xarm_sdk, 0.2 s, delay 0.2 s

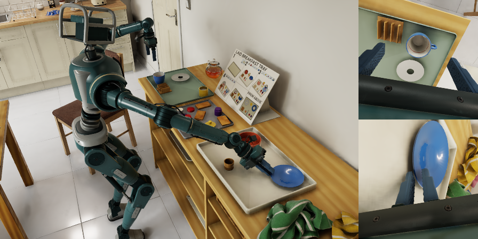R 578 -728 28, 56 -56 -61, 42 -44 79, 15. L 420 332 215, 0 0 -100, -1 100 0, 110. Base. Camera -113 -1535 976, 29 79 -55, 92 -38 -6
right.set_servo_cartesian([577.9, -728.2, 27.8, 127.6, -0.8, 44.7])
right.set_gripper_position(112)
left.set_servo_cartesian([419.9, 332.0, 214.9, -179.7, 0.0, -179.4])
left.set_gripper_position(850)
base.move(0.0, 0.0, 0.0)

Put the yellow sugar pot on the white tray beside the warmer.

right.set_servo_cartesian([575.9, -729.2, 27.7, 127.9, -0.8, 44.7])
left.set_servo_cartesian([419.6, 332.2, 215.1, -179.7, 0.0, -179.4])
base.move(-0.2, -0.1, 0.0)
